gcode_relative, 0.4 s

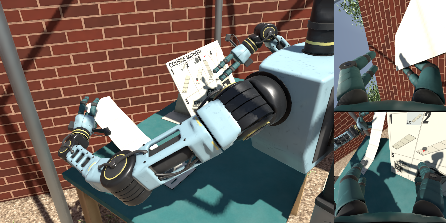R 441 -107 224, 37 68 -64, 66 -68 -33, 112, tips 19 -66 131, 19 66 131, -19 66 131, -19 -66 131. L 656 337 150, 76 -62 19, 29 5 -96, 59, tips 18 38 131, 19 -38 131, -19 -38 131, -19 37 131. Base. Camera -205 614 578, 72 -51 -47, -61 -79 -5

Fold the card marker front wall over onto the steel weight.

T2 G91 G1 X-24.5 Y-8.1 Z32.7 A3.0 B-14.4 C-7.7 S6.2
T2 M100 (thumb) -0.7 -24.6 -6.3
T2 M100 (index) 0.0 37.5 -11.1
T2 M100 (middle) 0.0 37.0 -10.8
T2 M100 (ring) 0.0 -36.3 -10.6
